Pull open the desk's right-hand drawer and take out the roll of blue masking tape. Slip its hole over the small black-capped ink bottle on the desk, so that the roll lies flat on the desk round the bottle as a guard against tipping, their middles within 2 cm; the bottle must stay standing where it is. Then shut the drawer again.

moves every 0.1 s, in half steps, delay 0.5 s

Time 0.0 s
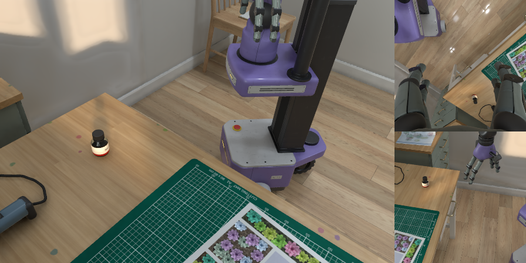C542 R537581442500600500511500401126t518426647i518574647m482574647r482426647e552534522

hold
R495510501498510499500t500505500i500495500m500495500r500505500
R485524503495526497500
R473540503493542496500t500510500i500490500m500490500r500510500
R465556505490556497500t500503501i500495502m500495502r500505502
R462564506487564495500t500512503i500481504m500481504r500519504
R459564507487568495500t500501499i500498499m500498499r500502499
R460566505487568495500t500505499i500494498m500494498r500506498
R460566505487566495500t500505498i500498497m500498497r500502497
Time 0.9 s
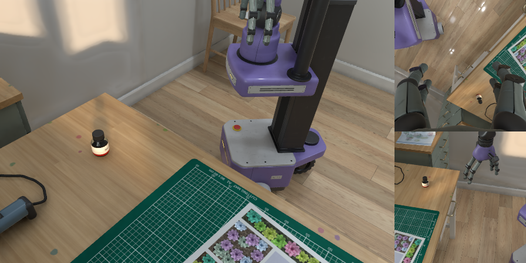C542 R535585442501600497498497400122t518431647i518569647m482569647r482431647e552533524

R460564505487566495500t500509499i500493498m500493498r500507498
R461564503489566496500t500509499i500490499m500490499r500510499
R462564506489566496500t500509500i500488500m500488500r500511500
R462566506487566495500t500507500i500487500m500487500r500513500
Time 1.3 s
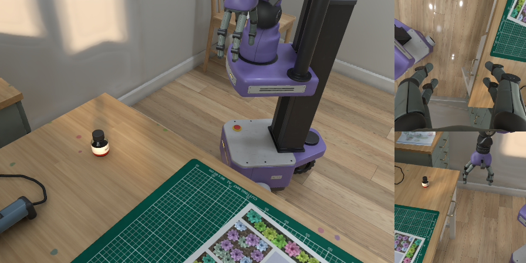C542 R526599443501599488450490414102t518439648i518557649m482557649r482443649e552532528

R462566506487568495500t500507500i500487500m500487500r500513500
R463566504487568495500t500506500i500488500m500488500r500512500
R461566503487566495500t500507500i500488500m500488500r500512500
R460564505489566496500t500507500i500489500m500489500r500511500
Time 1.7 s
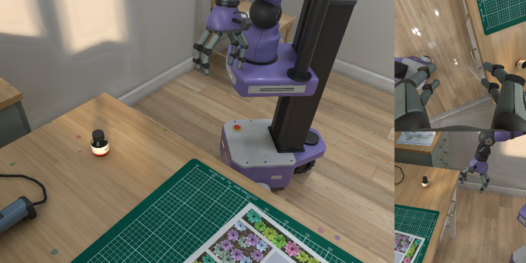C542 R517614443497598479414487451085t518448646i518550646m482550646r482450646e552531530

R463568500490566494500t500511500i500489500m500489500r500511500
R466570494488562493500t500512500i500495500m500495500r500505500
R471568490491550492500t500512500i500496500m500496500r500504500
R480556486492536493500t500504499i500493498m500493498r500507498
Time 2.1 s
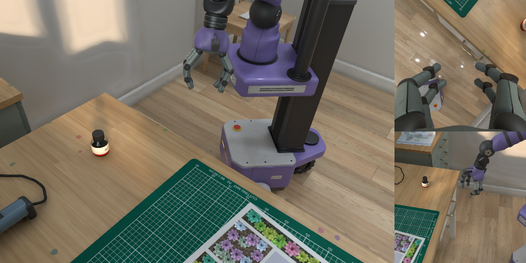C542 R508629444488596473401489503062t518457647i518535646m482535646r482465646e550532528

R488536489495522497500t500510497i500481494m500481494r500520494
R496514495498510499500t500502500i500500501m500500501r500501500
Rt500504500i500497500m500497500r500503500
Rt500500502i500510503m500510503r500490503
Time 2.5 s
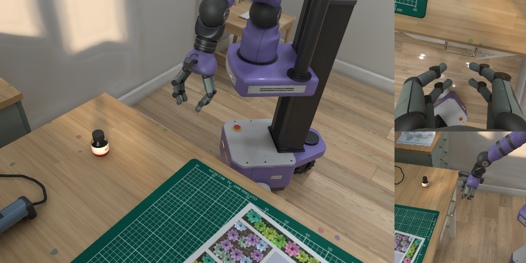C542 R500645444480594473413496549039t518469647i518525646m482525646r482475646e548536519

hold
hold
R496520491
R492542482
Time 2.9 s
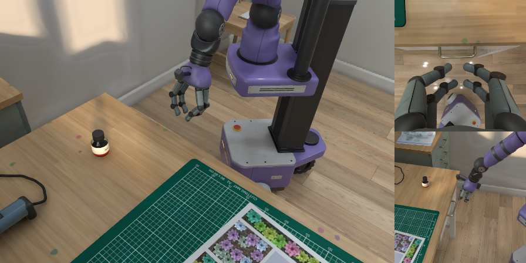C542 R498652442479594473421500561022t518477645i518516645m482516645r482485644e546539512

R489558475
R488562472
R488562472
R489558475
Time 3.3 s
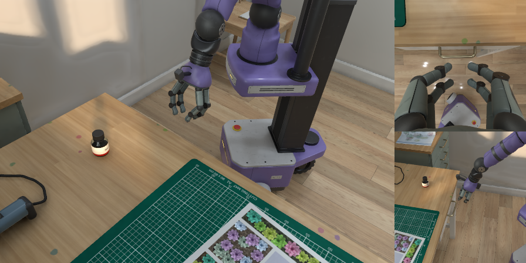C542 R498652442479594473421500561029t518477647i518523646m482523646r482478646e546539512

R489548480
R489540487
R492536491
R495530493
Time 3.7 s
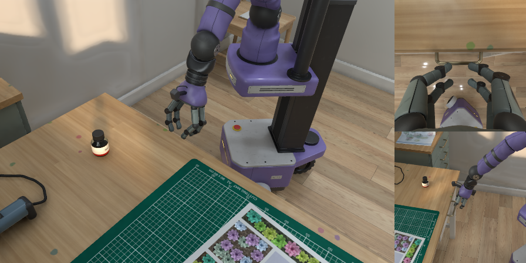C542 R495665436479594474421500561029t518477647i518523646m482523646r482477646e541546503

R502518504
R514504515501500498500
R524498527502500497500
R535502543505500496500
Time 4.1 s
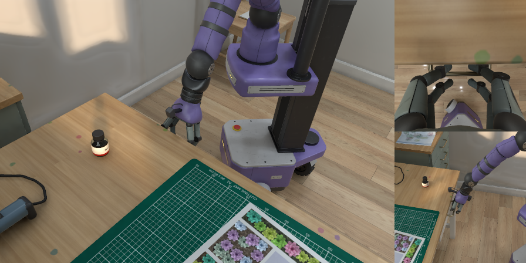C542 R493676432479594473421500561029t518477647i518523646m482523646r482477646e537554495

R547502559507500495500
R552504567508500493500i500499500
R558502575509502492500t499499499
R564504581511502493500
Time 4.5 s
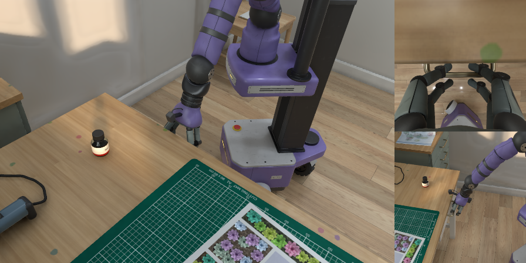C542 R493678433479594473421500561030t519477647i518524647m482523646r482477646e536556493

R565504583511500493500
R565504583509500492500
R565504583510500490500
R565504583512500491500t500502500i500496499m500496499r500503499
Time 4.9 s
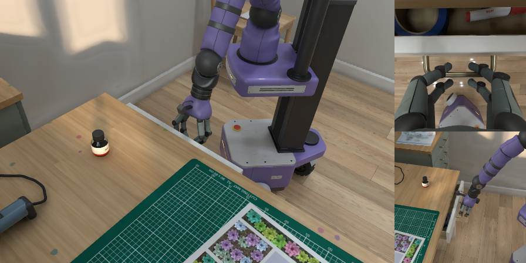C542 R502678444483596477421500561030t519477647i518523647m482523646r482477646e539551498

R561504579511500493500t500505499i500491498m500491498r500509498
R557504574509500492500t500507498i500489497m500489497r500511497
R549506563508500493500i500491498m500492498r500508498
R541504553507500495500t499504500i500496499m500499500r500501500
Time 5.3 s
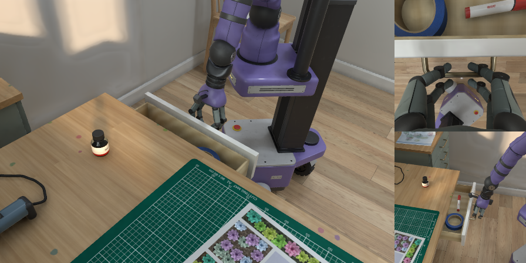C542 R515678461487598483421500561030t519476646i518522646m482523646r482477646e544545504

R532504541506500494500t499500501i500500501m500503501r500496501
R524504530i500502501m500505502r500495502
R514504520t500498500m500505501r500495501
R509504512504500498500i500503500m500504501r500496501
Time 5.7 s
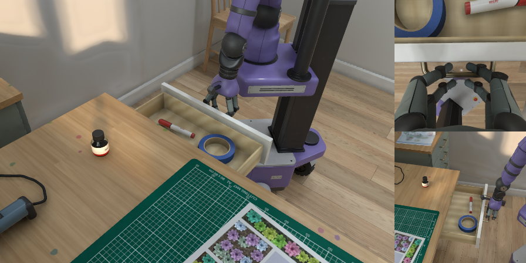C542 R527679476492599490421500561021t519480645i518518645m482515644r482486644e549540510

Rt500498501m500503501r500497501
Ri500503501m500503501
Ri500503501r500498500
Rt500498500
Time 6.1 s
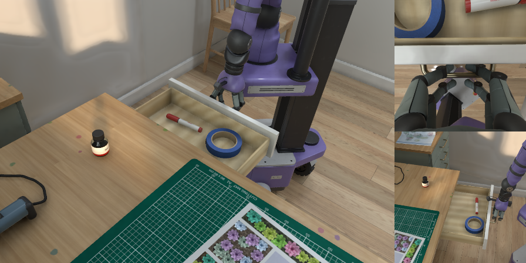C542 R532679482494599492421500561021t518481646i518518646m482516645r482483645e550538512

Ri500503501r500499500
hold
Rt499498501
Rm500501500r500499500
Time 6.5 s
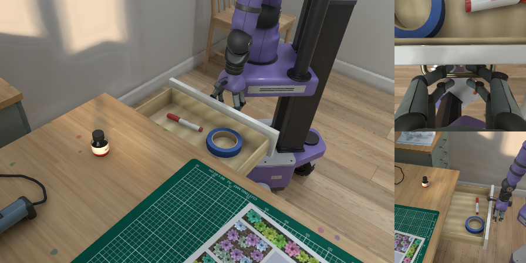C542 R532679482494600493421500561022t519480646i518518645m482520646r482480646e550538512

hold
hold
Ri500503501
hold
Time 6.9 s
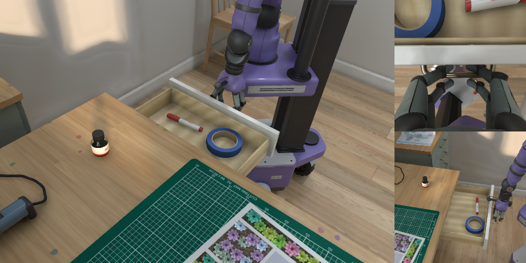C542 R532679482494600493421500561022t519480645i518519646m482521646r482479646e550538512

R503490506t500497501
R499470502t500498501i500503501
R498446496t500494500i500508500m500505500r500495500
R498428496t500493500i500508500m500507500r500493501
R498416496t500495500i500506500m500505500r500495501
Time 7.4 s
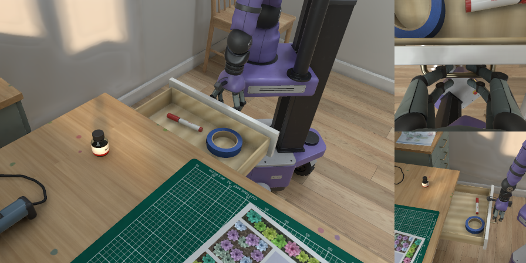C542 R532679482494600493421500561022t519480646i518519646m482522647r482478646e550538512

R499404495t500496500i500504500m500504500r500496500
R498408476495500504500t500496500i500504500m500505500r500495500
R499428446491500508500t500495500i500505500m500505500r500495500
R497460420488500509500t500496500i500505500m500505500r500495500
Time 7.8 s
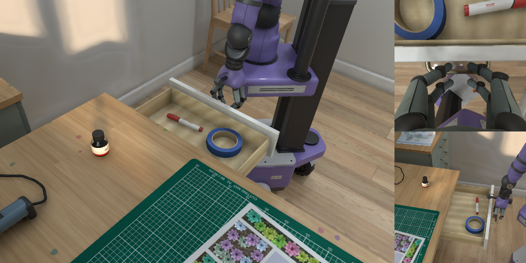C542 R532672482495600493421500561029t519477647i518522647m482523647r482477646e553535518

R496492406484500512500t500496500i500504500m500504500r500496500
R496520410484500512500t500496500i500505500m500505500r500495500
R496540422488500509500t500495500
R496554438492500507500t500495500i500505500m500505500r500495500
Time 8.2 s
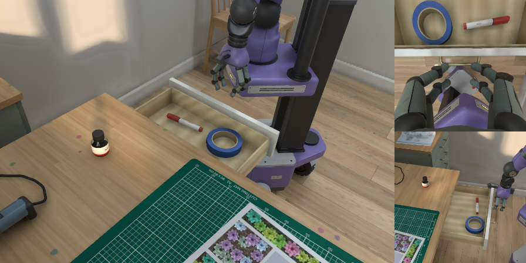C542 R531652480493599491421500561042t519470647i518529646m482529647r482471647e560529536

R498566455493500505500t500491500i500509500m500509500r500491500
R500562468t500487500i500514500m500514500r500486500
R500552477496500502500t500484500i500517500m500517500r500483500
R499534486t500483500i500519500m500519500r500481500
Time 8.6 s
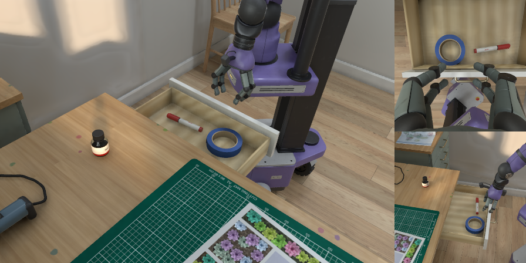C542 R530649460485597481421500561052t519465647i518534646m482534647r482466647e560531529

R499514495t500485500i500519500m500519500r500481500
Rt500487500i500514500
hold
hold
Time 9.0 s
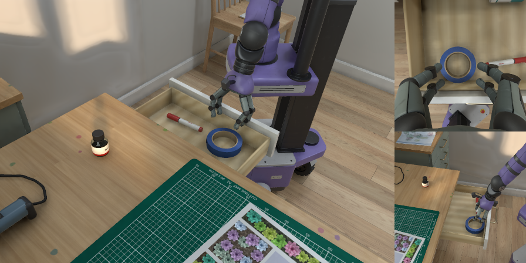C542 R530662449482596477421500561071t519456647i518543647m482543647r482457647e560537512

hold
Rm500501500
R500504500
R499522497
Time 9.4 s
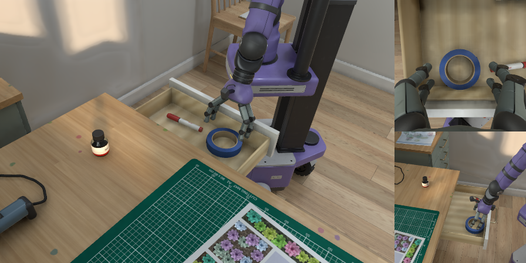C542 R530667447481595475421500561113t519436647i518565647m482565647r482435647e560540508

R499538495
R499546495
R500546500
R500540500
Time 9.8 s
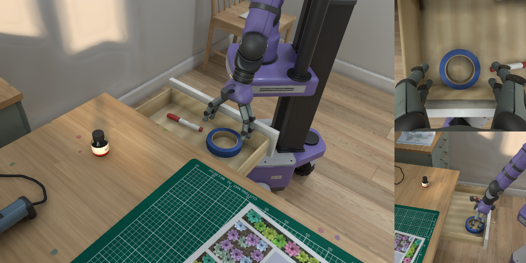C542 R530667447481595475421500561120t519432647i518568647m482567647r482433647e560540508

R500528500
R500514500
hold
hold
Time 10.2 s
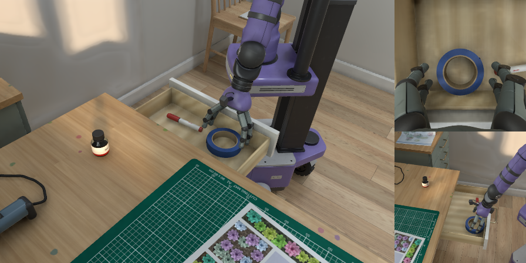C542 R529674446481595476421500561120t519432647i518568647m482568647r482433647e559544501

Rt500504500i500496500m500497500r500503500
Rt500509500i500491500m500491500r500508500
Rt500511500i500489500m500489500r500511500
Ri500494500m500493500r500506500
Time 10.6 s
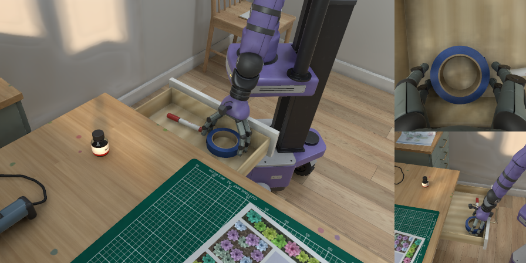C542 R529681446481595476421500561120t519432647i518568647m482568647r482433647e559547496

Rt500501501i500494501m500495501r500505501
Rt500507501i500485502m500486502r500514502
Rt500514502i500475502m500475502r500524502
Ri500477501m500477501r500524501
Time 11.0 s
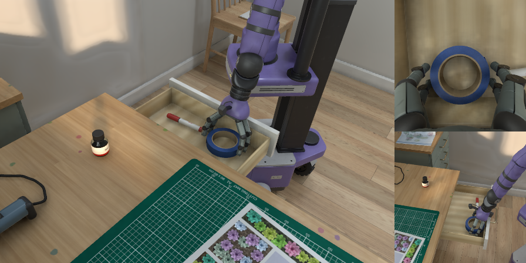C542 R529681446481595475421500561112t519436647i518564647m482565647r482436647e559547496

hold
hold
R500472500
R500440500
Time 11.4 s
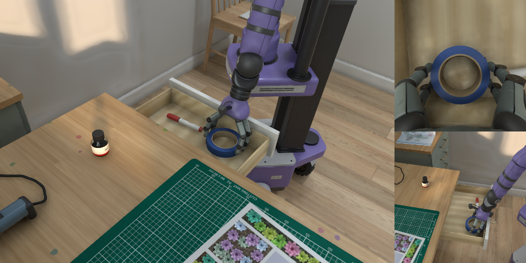C542 R529680446481595475421500561100t519441648i518557647m482558647r482442647e559547496

R500410500
R499392497
R493386496e496458583
R482388492
R461396484
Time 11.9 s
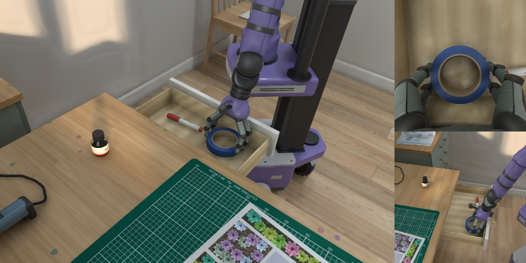C542 R529678446481595476421500561098t519442648i518556648m482557648r482442648e559546498

R444408473
R427428463499502502500
R412446456
R402468453497500501500
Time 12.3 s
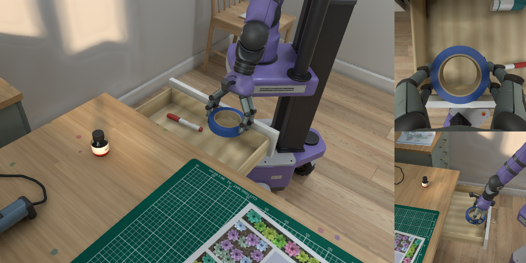C542 R529656446481595475421500561098t519442648i518556648m482557648r482442648e560536515

R396486452497500501500
R397494450498500503500
R398498448
R397500450496502502500
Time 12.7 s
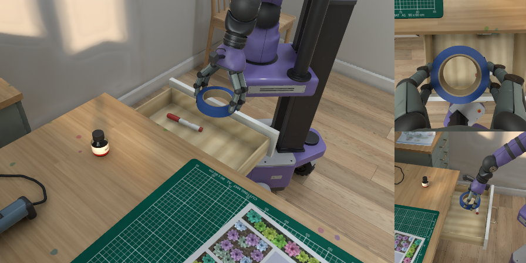C542 R517635440480595475421500562098t519442648i518556648m482557648r482442648e556533522

R394500451
R396498452
R397498450496500502500
R402498450
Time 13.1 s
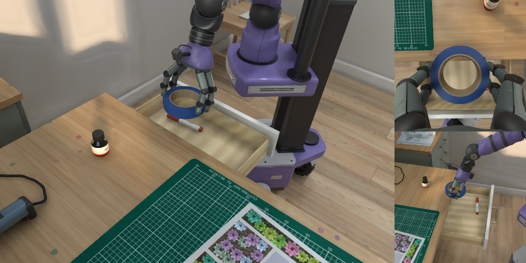C542 R494631429480594474421500562098t519442648i518556648m482557648r482442648e546540511

R409498454
R423498461498500503500
R439496470
R466494483496502502500
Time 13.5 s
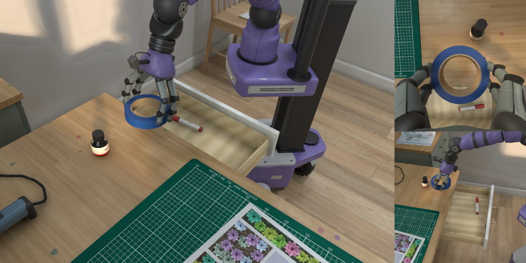C542 R471631418479594474422500562098t519442648i518556648m482557648r482442648e532552500

R491494492
hold
R496498502
R496498502
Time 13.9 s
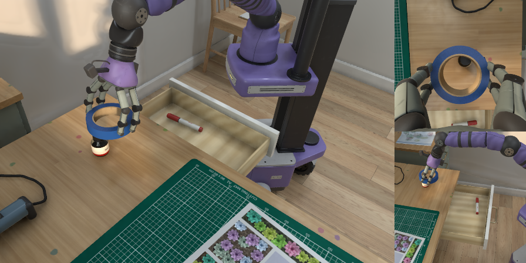C542 R451631408478594473422500562098t519442648i518556648m482557648r482442648e517573490

hold
R500500500
R500516500
R499536497503498499500
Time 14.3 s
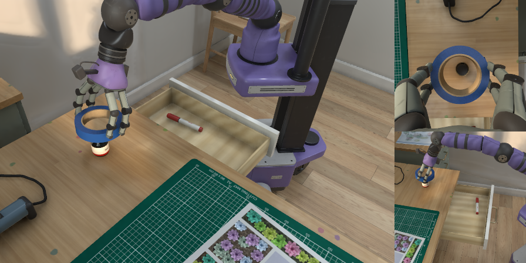C542 R447631405477593471422500563098t519442648i518556648m482557648r482442648e514581487

R498552496504500498500
R498562496504500498500
R497556498504500498500
R497550498502500497500
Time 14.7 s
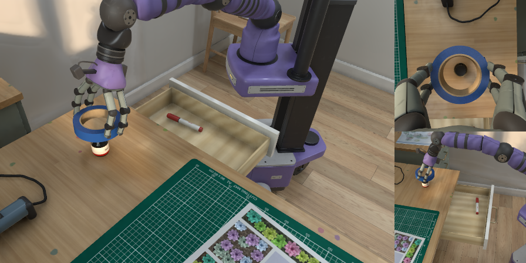C542 R446631406477593471422500563098t519442648i518556648m482557648r482442648e514581487

R497538498502500497500
R500528500t499511501i500482501m500482501r500520501
R500518500503500499500t500505501i500493501m500492501r500508501
Rt500499500i500501500m500501500r500499500
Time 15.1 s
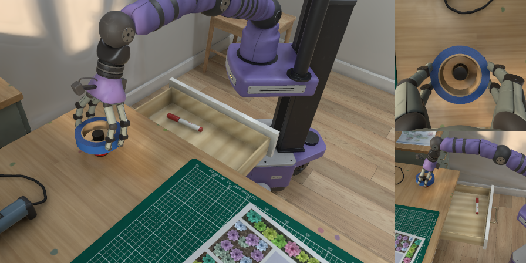C542 R446642405478594474422500563098t519442648i518556648m482557648r482442648e512586486

Ri500501500m500501500r500499500
Rt500498500i500502500m500502500r500498500
Rt500498500i500502500m500502500r500498500
Rt500495500i500504500m500505500r500496500
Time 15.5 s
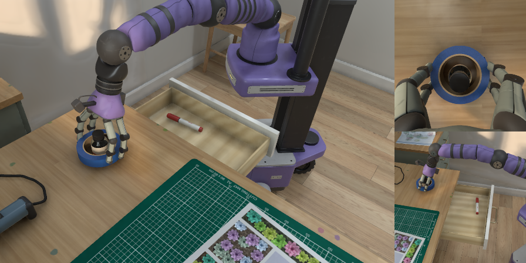C542 R445652405481595475422500563098t519442648i518556648m482557648r482442648e511592484

R504500498t500493500i500507500m500510500r500491500
Rt500494499i500507499m500511499r500490499
Ri500505499m500506499r500491499
Ri500503499m500500499r500499499
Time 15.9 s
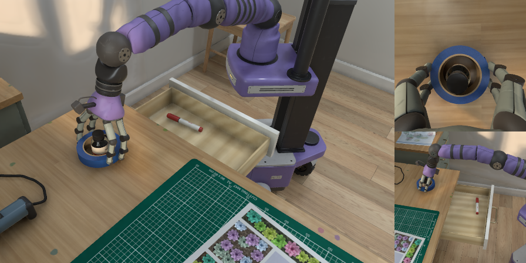C542 R445652405481595476422500563103t519440648i518559648m482559648r482440647e510593484

Rr500502500
hold
R498498503
R502498501t499500500
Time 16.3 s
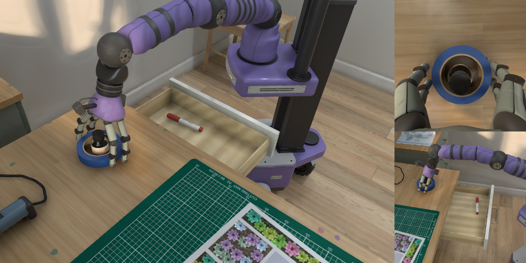C542 R445652405481595476422500563117t519433647i518565647m482569647r482431647e510594484

R502498501
R500480507
R504452516
R525440533
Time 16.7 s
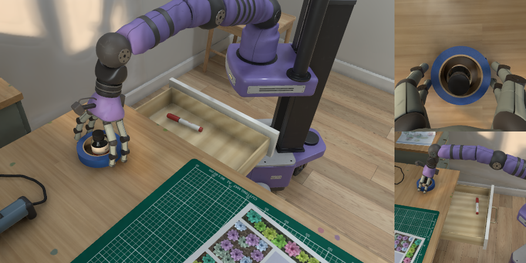C542 R445652405481595476422500563119t519432647i518567647m482568647r482431647e510593484

R547444547504500498500t500502500i500498500m500498500r500501500
R566464558506500494500t500505500i500495500m500495500r500504500
R574496563507500492500t500506500i500494500m500493500r500506500
R580510569508500493500t500510500r500510500
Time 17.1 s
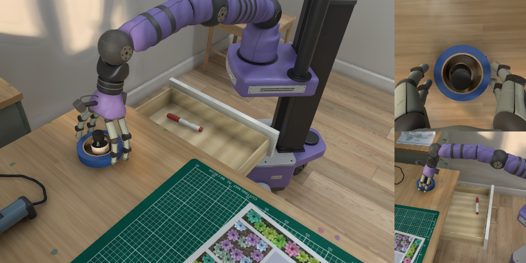C542 R446649406481595476422500563119t518432647i518567647m482568647r482431647e511592484

R581512572510498494500t500509500i500494500m500494500r500511500
R579514568508498493500t500507500i500490500m500491500r500511500
R581512565508500493500t500505500i500488500m500488500r500510500
R580512566508500493500t500505500i500488500m500488500r500511500
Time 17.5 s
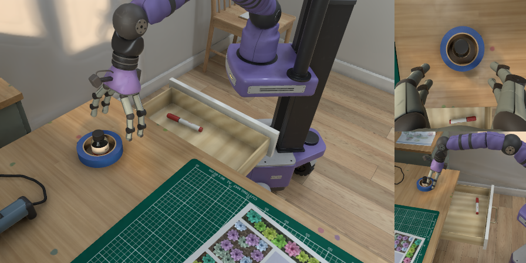C542 R457640417483596478422500563113t518435647i518564647m482565647r482434647e519569492

R579512568508498493500t500506500i500489500m500488500r500510500
R576512569508498493500t500506500i500488500m500488500r500511500
R576512569509500492500t500507500i500494500m500494500r500505500
R578512570509500492500t500508500i500492500m500492500r500508500
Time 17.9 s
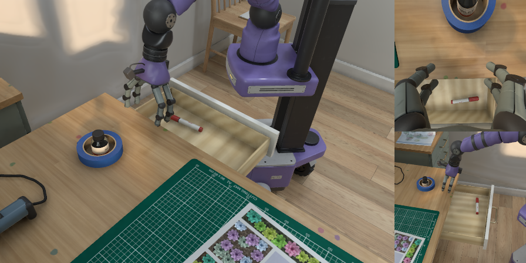C542 R474642433487598484422500563094t518445647i518555647m482556647r482446647e530552502

R576510569508500493500t500508500i500494500m500494500r500506500
R576510569508500493500t500508500i500489500m500489500r500511500
R576512569508500493500t500511500i500495500m500495500r500505500
R577512567508500493500t500512500i500495500m500495500r500505500
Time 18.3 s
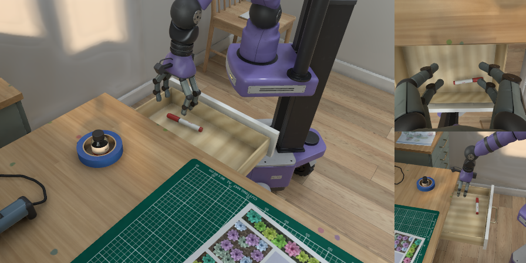C542 R492645448492599490421500562074t518452647i518542647m482542647r482458647e539542511

R577512567508500493500t500502499i500497499r500503499
R576512569508498493500t500505499i500488498m500488498r500513498
R577514567508498493500t500502500i500497500m500497500r500503500
R567532559508500493500t500508499i500493499m500493499r500507499
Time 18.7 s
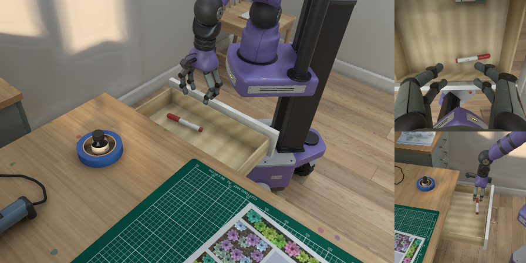C542 R509648464496600496421500562055t518462647i518533647m482533647r482467647e547535520

R556558551506500494500t500501500i500503501m500503501r500497501
R537580533505500496500
R517592514
R502584501r500498500
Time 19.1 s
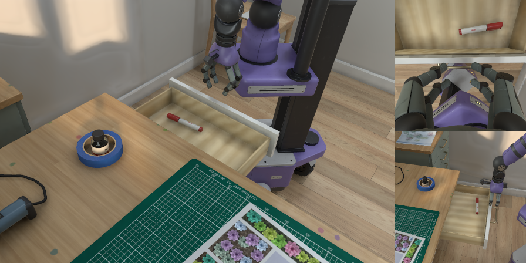C542 R526651479501600501421500561040t518470646i518526646m482526646r482474646e554531530

R494562494
R489536487
R486516480
R484504475496500502500
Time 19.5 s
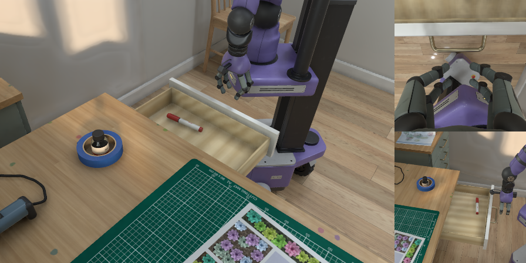C542 R537665489504600505421500561038t518472646i518527646m482527647r482474647e554532528

R476500465495500504500
R462502453493500505500
R454502444489500507500t501499501i500498500
R447502432488498509500i500498500
